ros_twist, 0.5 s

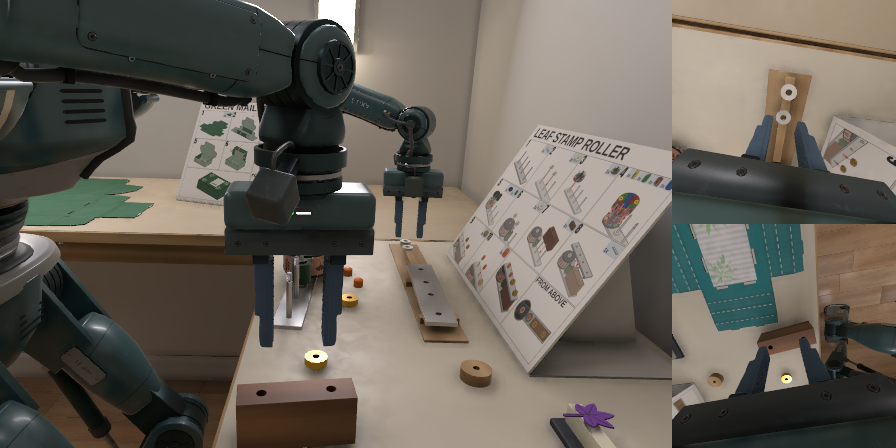R 400 -311 130, 0 0 -100, -100 -6 0, 40. L 600 229 52, 1 -1 -100, 99 -11 1, 30. Base. Camera 410 -676 328, 5 96 -28, 100 -4 3

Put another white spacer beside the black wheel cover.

right_twist: {linear: {x: 0.000, y: 0.000, z: 0.000}, angular: {x: 0.00, y: 0.00, z: 0.00}}
right_gripper: {position: 0.040}
left_twist: {linear: {x: -0.002, y: 0.001, z: -0.046}, angular: {x: 0.00, y: 0.00, z: 0.00}}
left_gripper: {position: 0.030}
cmd_vel: {linear: {x: 0.000, y: 0.000}, angular: {z: 0.000}}
